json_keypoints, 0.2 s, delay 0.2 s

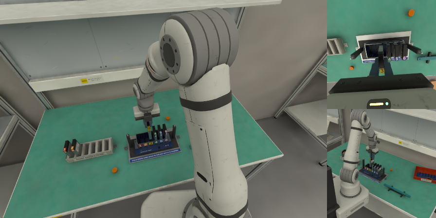R 462 198 177, -1 0 -100, 19 -98 0, 13. Base. Camera 3 146 775, 68 -4 -73, -5 -100 0
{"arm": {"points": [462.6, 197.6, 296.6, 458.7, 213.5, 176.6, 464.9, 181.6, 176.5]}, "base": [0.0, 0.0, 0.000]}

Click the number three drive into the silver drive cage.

{"arm": {"points": [463.4, 196.8, 278.8, 461.8, 207.6, 158.9, 465.6, 188.0, 158.7]}, "base": [-0.1, 0.0, 0.000]}
